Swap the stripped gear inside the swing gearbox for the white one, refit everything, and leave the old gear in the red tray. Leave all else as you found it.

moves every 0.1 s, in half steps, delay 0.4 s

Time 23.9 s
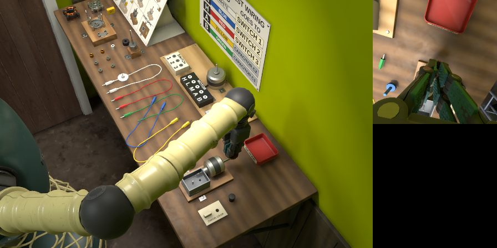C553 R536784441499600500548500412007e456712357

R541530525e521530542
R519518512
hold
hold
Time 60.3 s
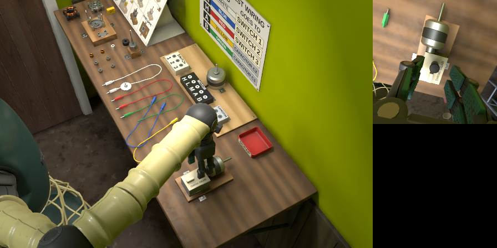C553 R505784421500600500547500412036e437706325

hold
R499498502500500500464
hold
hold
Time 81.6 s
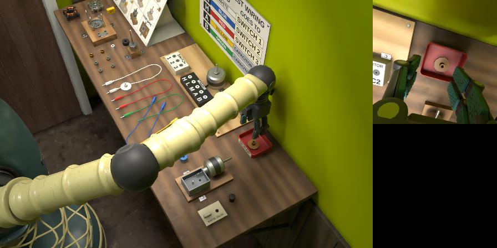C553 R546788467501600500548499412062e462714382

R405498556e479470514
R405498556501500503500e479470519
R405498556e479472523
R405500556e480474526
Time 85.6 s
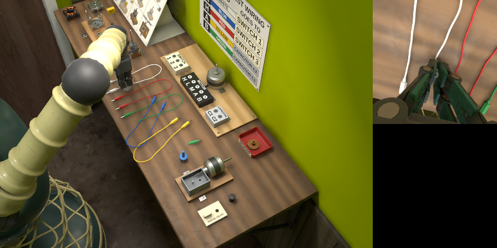C553 R433805533500600500548500412007e434690427

R539466430e513486424
R548470417e518490411
R552476410e516494405
R554478406e513494406
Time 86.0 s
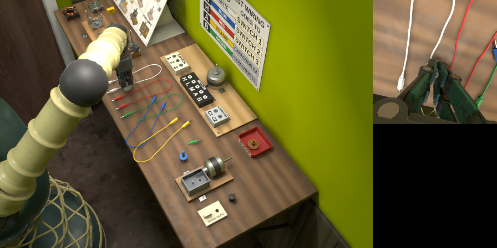C553 R436800528500600500548500412007e434687421

R554480406e511496407
R554482406e508500408
R554484406e505506409
R554484406e503508410
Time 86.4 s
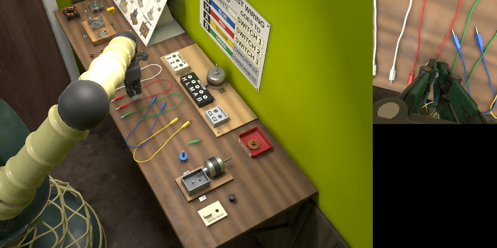C553 R447794508500600501548501412007e438686400

R554486406e500510411
R554486406e499512412
R555488407e495514415
R555488409e495518417
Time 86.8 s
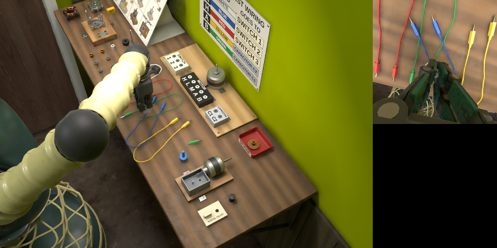C553 R459791488500600501548501412007e439686378

R554490406e492520418
R554490404e491522420
R554492406e490524421
R554492406e488526425
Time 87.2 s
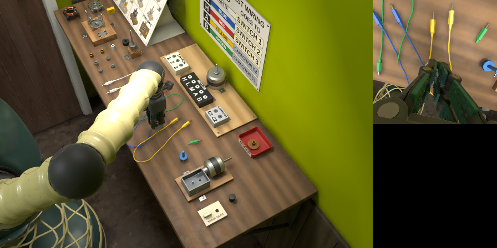C553 R471788467500600501548501412007e438690358

R554494406e488528429
R555496407e488530434
R555500407e487530436
R552504410e488530443
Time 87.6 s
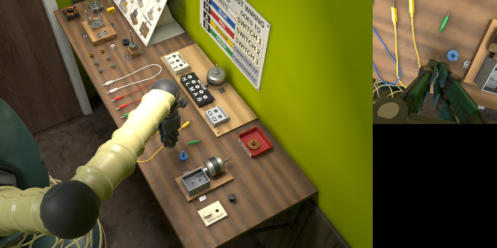C553 R482786446500600501548501412007e436696340

R545510424e492528453
R534516445e497524470
R519518471
R504516491
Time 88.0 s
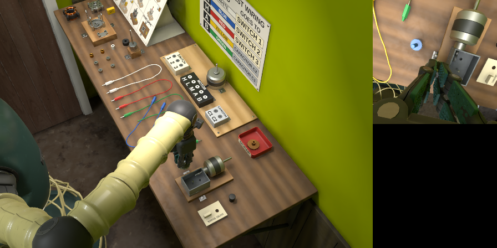C553 R494787425500600501548501412007e433703325

R499508502
R499502502
hold
hold
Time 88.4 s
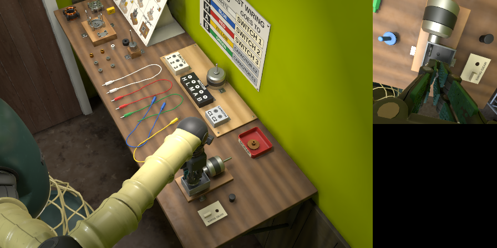C553 R499790417500600500548500412007e433707320

hold
R499504502
R499508502
R500510500
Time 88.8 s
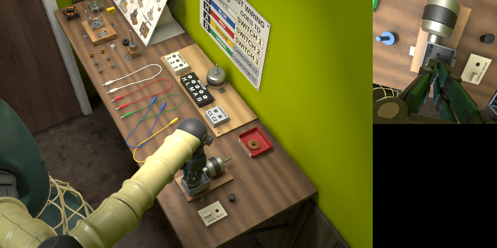C553 R498791417500600500548500412007e433707320

R500510500
R499510502
R499512502
R500512500
R500510500
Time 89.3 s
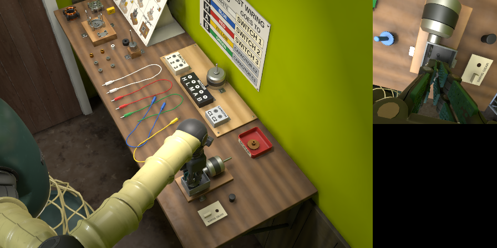C553 R499793417500600500548500412007e434707320

R500510500
R500508500
R500504500
hold
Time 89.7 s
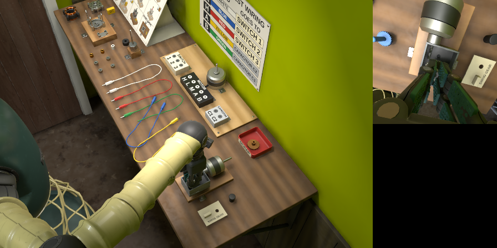C553 R499795418500600500548500412007e434708321

hold
R500500500500500500511
hold
hold
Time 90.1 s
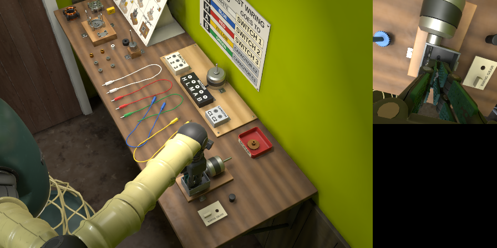C553 R499797418500600500548500412007e435708321

hold
R499496502
R499484502e498500499
R497472505500500500526e496496500
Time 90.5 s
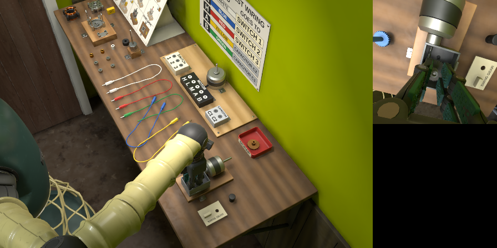C553 R499797417500600500548500412018e435708321

R490466520e498486513
R482468540e502476528
R472474564e506470546
R467484580e513470560
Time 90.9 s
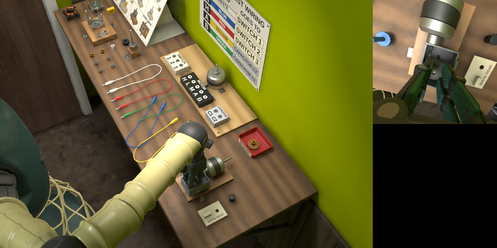C553 R499793418500600500548500412020e434707320

R464496585e517474564
R467506580e519480561
R475516559500502500500e516488548
R484520537
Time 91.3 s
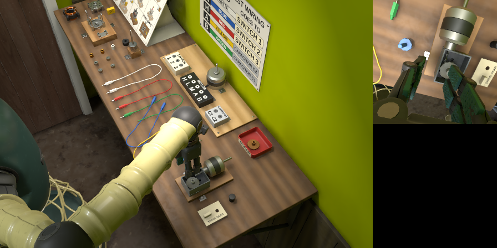C553 R493788431500600500548500412044e435701330

R492516516
hold
hold
hold
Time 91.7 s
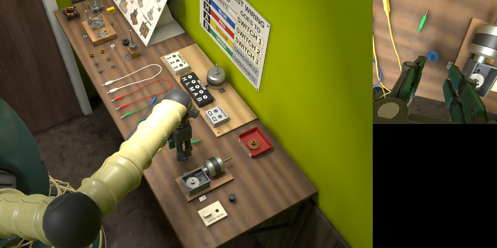C553 R488791444500600499547499412044e438698340

R500520500500498500480
R500540500
R500542500
R499530502e513512502
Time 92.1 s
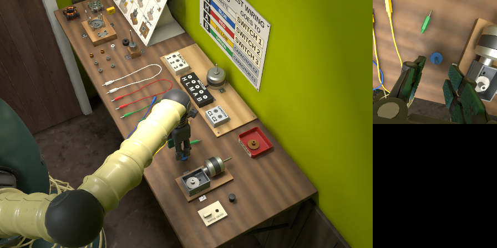C553 R487792444500600500547500412044e439698341

R497516501
hold
hold
R500498500500500500476
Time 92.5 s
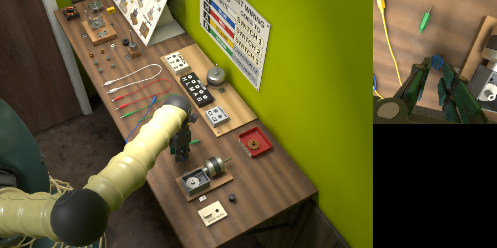C553 R487800445500600500548500412024e442700342

hold
hold
hold
hold
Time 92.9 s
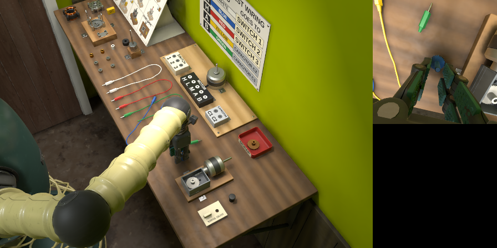C553 R487800444500600500548500412018e442701342

hold
R499492502
R501480498
R507462486
R516446468
R528442449e477504453
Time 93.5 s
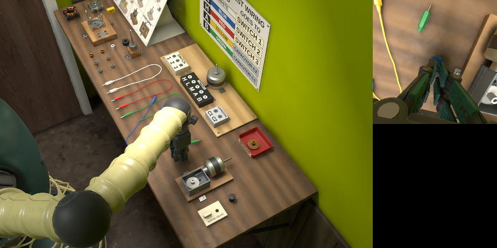C553 R487800444500600500548500412008e442700342

R536448433e478514445
R542458425e480516445
R542468425e482516451
R535490439e489516463
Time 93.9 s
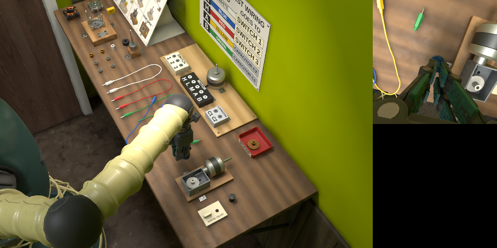C553 R491789438500600500548500412008e437700335

R524512456
R513526478
R504532493
R499530502
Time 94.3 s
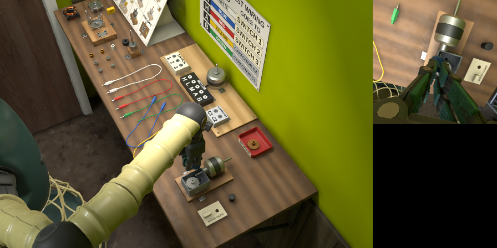C553 R499783422500600501548501412008e434704324

R499522502
R497512501
hold
hold
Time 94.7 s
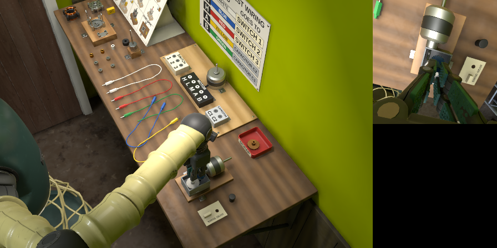C553 R501789419500600500548500412008e435706323

hold
R500502500
R502504501
R502506501
R499508502
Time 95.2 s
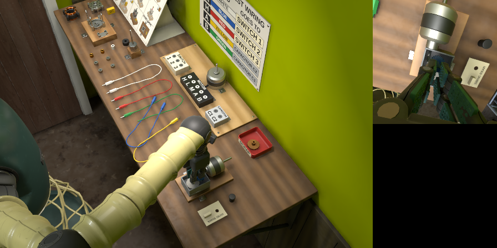C553 R501791419500600500548500412008e435706323

R497508501e504510496
R500508500e504510496
R500506500
hold
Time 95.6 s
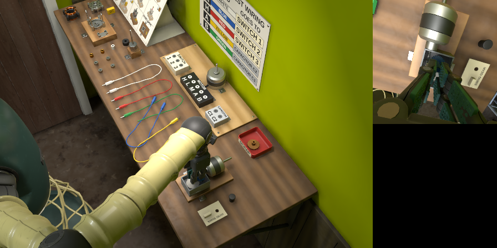C553 R501792419500600500548500412008e435706323

hold
R500500500500500500514
hold
hold
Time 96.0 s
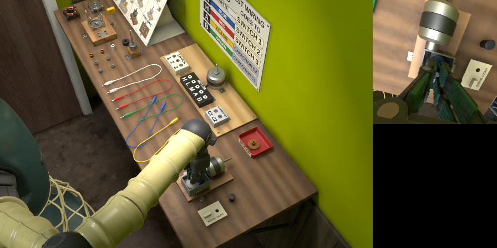C553 R501793419500600500548500412008e436708322

hold
R499486502
R499462502
R502454492500500500526
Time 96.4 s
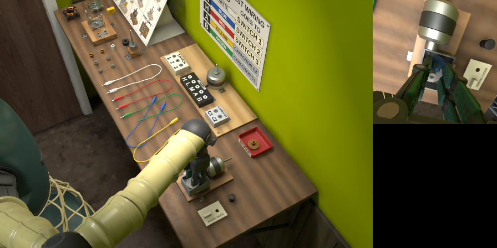C553 R501794419500600500548500412022e436708322

R507468472
R517492448e489520463
R525512423e487534449
R528528413e487540446
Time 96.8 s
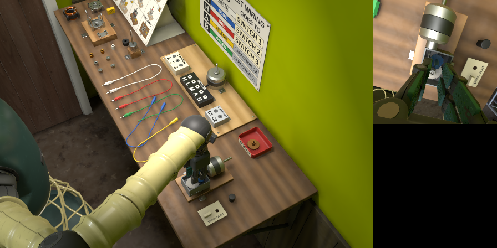C553 R501787418500600500548500412026e434706322

R524538416e487540449
R520540434e491536460
R512538457
R506528479
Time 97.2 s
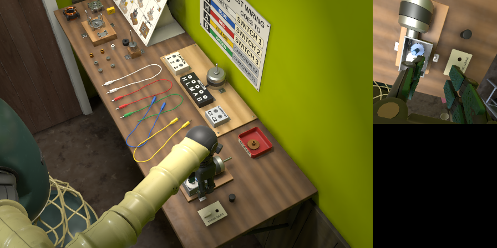C553 R506789403500600500548500412048e430712312

R501512494
hold
R499498502
hold
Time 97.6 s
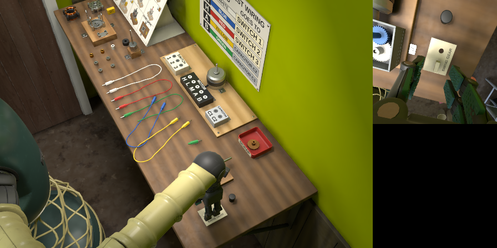C553 R510797392500600500548500412048e429718305

R500510500500500500478
R500530500
R500540500
R499538502
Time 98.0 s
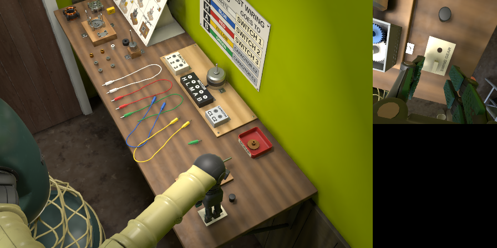C553 R509797392500600500548500412048e429718305

R497524501
Re504510496
R500500500
hold
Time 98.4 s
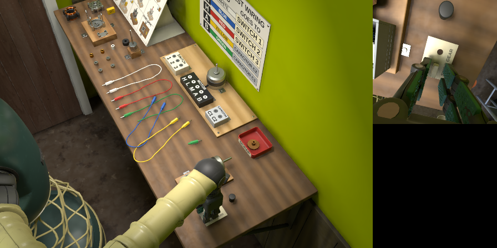C553 R510805392500600500548500412026e431720306

R499500502500500500474
hold
hold
hold
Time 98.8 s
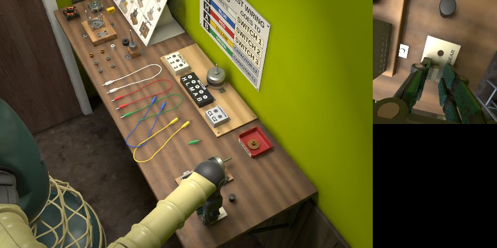C553 R510806392500600500548500412026e431721305

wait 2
R500492500
R499480502
R494454513
R487432527
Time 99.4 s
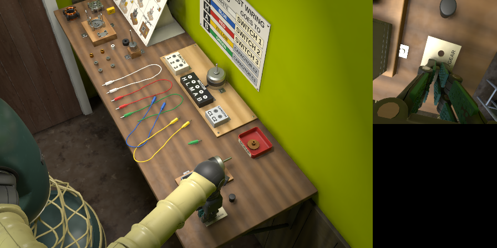C553 R509806392500600500548500412009e431721305

R474424547e493464523
R466428564e497462532
R461440574e500458540
R459454578e503458544
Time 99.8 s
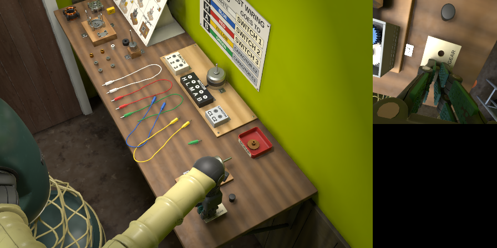C553 R508797394500600500548500412009e430717307

R464480567e506470537
R473504549e509484527
R486516524e509498513
R496516507
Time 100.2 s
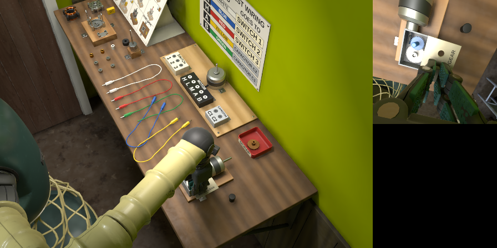C553 R500784410500600500548499412009e429707315

R500510500
hold
hold
hold
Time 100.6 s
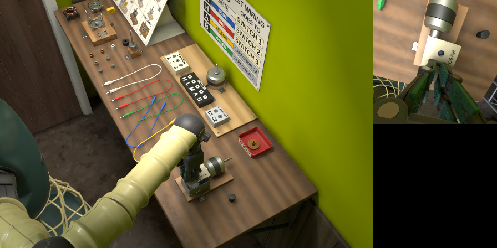C553 R496786416500600500548500412009e431706319

R499502502
R499506502
R499510502
R500510500
R500510500
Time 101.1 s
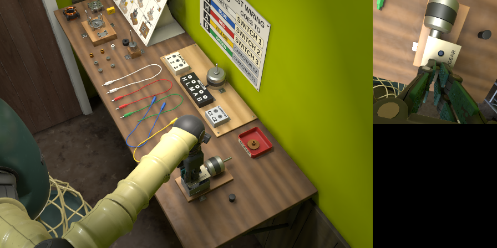C553 R496786416500600500548500412009e431706319

R500510500
R500510500
R499510502
R497512501
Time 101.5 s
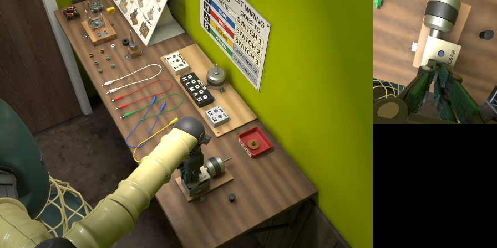C553 R496789416500600500548500412009e432706319

R498512499
R500510500
R499510502
R499510502
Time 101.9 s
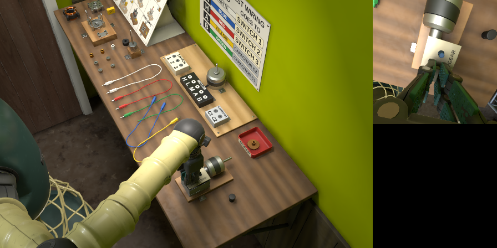C553 R496791417500600500548500412009e432707319

R500512500
R500514500e507508499
Re507508499
R500510500
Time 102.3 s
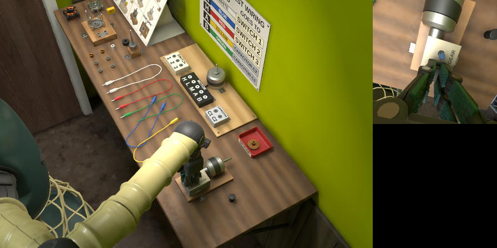C553 R496793416500600500548500412009e432707319

R500506500
R500502500
R500498500
R500496500
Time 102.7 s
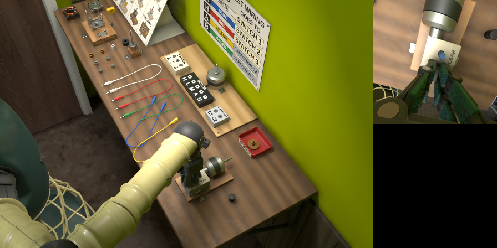C553 R496793416500600500548500412009e433708318

hold
hold
R500500500
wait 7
R500500500500500500517
hold
hold
hold
R499494502
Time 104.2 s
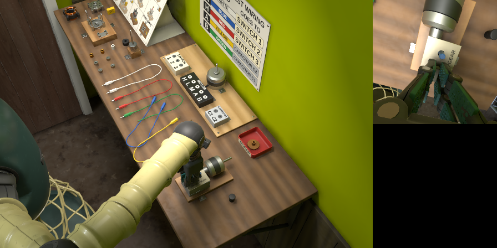C553 R496793416500600500548500412010e433708318

R499480502
R503468499500500500518
R518466496
R540474491
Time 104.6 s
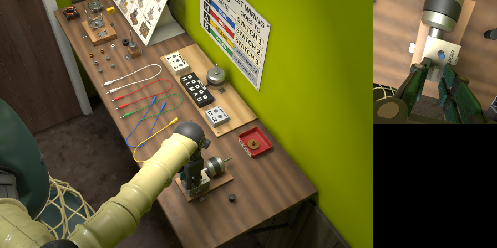C553 R496793416500600500548500412027e433707318

R563490485e521510513
R579504477e529518514
R586516476e531520518
R583522477e534522521
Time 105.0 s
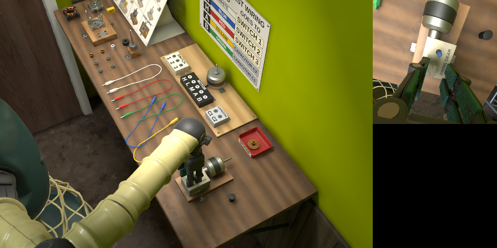C553 R499787416500600501548500412045e432706319

R578528478e532522521
R570532481e530522520
R548534488e524518514
R525530495e516514508
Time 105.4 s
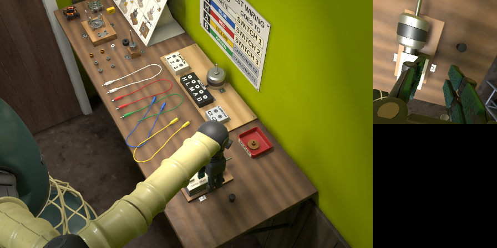C553 R517788411499600501548501412044e439710323

R510516498
hold
hold
hold
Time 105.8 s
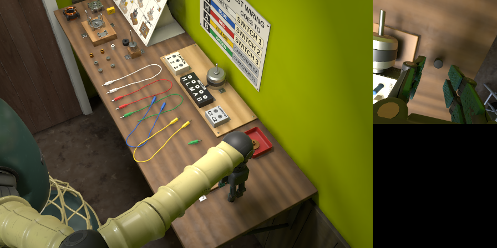C553 R530795407499600500548501412044e444715326

R500522500498500499492
R500546500
R500550500
R497538501e509518496
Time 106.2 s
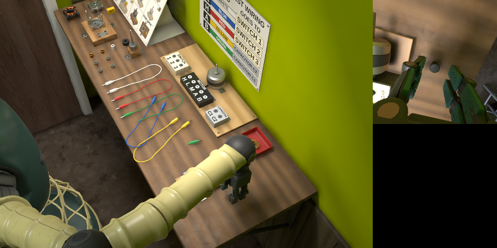C553 R530797407500600500548500412044e444715326

R497520501e506514496
hold
hold
R499498502500500500464
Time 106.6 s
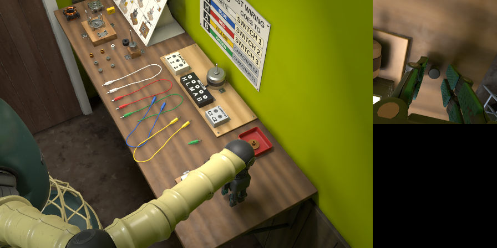C553 R531805407500600499548500412036e447718327

hold
hold
hold
hold
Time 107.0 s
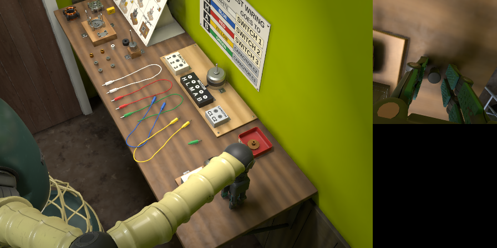C553 R530807407500600499548499412036e447718327

hold
R499490502
R496478503
R482458509
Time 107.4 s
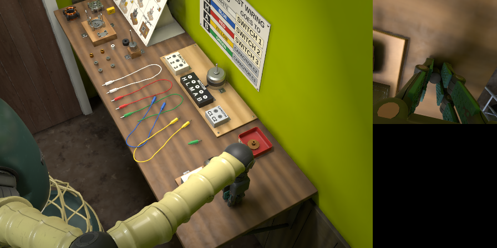C553 R530807407500600500548500412017e447718327

R466438519
R447428530e474468494
R432430538
R426440541
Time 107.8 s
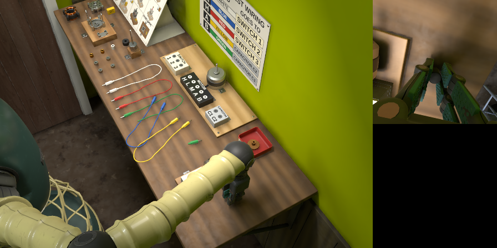C553 R529802407500600500548500412017e445716327

R425450543
R435470537e482480500
R454492526
R476510513
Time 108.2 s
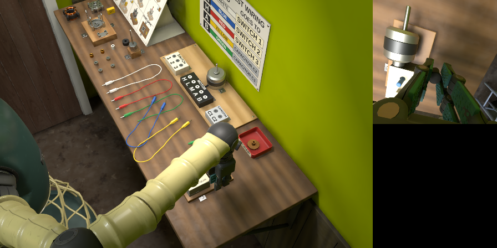C553 R515788415501600500548499412017e438708326

R491514504
R499508502
hold
hold
